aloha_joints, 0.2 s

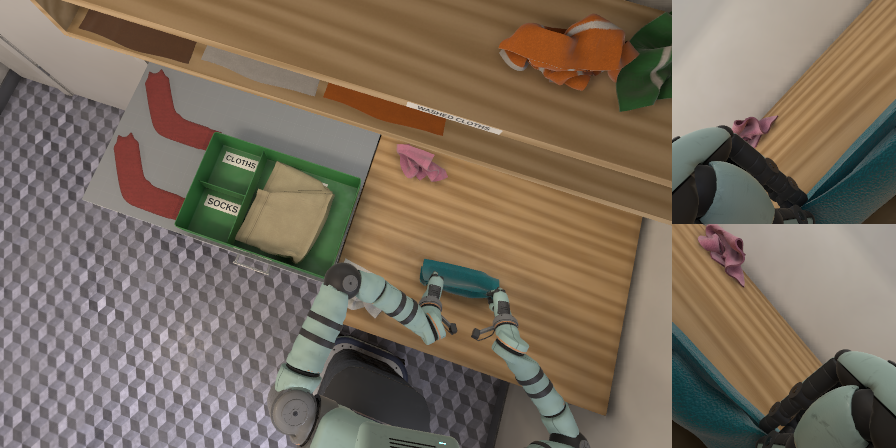R joints 39 60 -36 121 46 -75 75, 539 -214 849, 25 4 -97, 95 16 25, 0, tips 12 28 105, 18 41 105, 2 40 105. L joints 102 24 -98 104 70 -106 153, 514 -34 849, 25 2 -97, -96 -11 -26, 3, tips 14 -28 105, 18 -43 106, 7 -43 105. Torso joints 191. Base. Camera 336 216 2073, 19 8 -98, 36 -93 0
[1.772, 0.423, -1.716, 1.814, 1.227, -1.843, 2.678, 0.04, 0.014, -0.028, 0.105, 0.018, -0.043, 0.106, 0.007, -0.043, 0.105, 0.680, 1.042, -0.623, 2.113, 0.803, -1.304, 1.305, 0.00, 0.012, 0.028, 0.105, 0.018, 0.041, 0.105, 0.002, 0.040, 0.105, 0.191, 0.000, 0.000, 0.000]

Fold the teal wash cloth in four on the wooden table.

[1.752, 0.377, -1.762, 1.852, 1.205, -1.960, 2.822, 0.00, 0.017, -0.061, 0.089, 0.016, -0.021, 0.094, 0.004, -0.034, 0.099, 0.564, 1.042, -0.602, 2.175, 0.632, -1.233, 1.333, 0.00, 0.017, 0.061, 0.088, 0.015, 0.020, 0.093, 0.005, 0.031, 0.099, 0.191, 0.000, 0.000, 0.000]
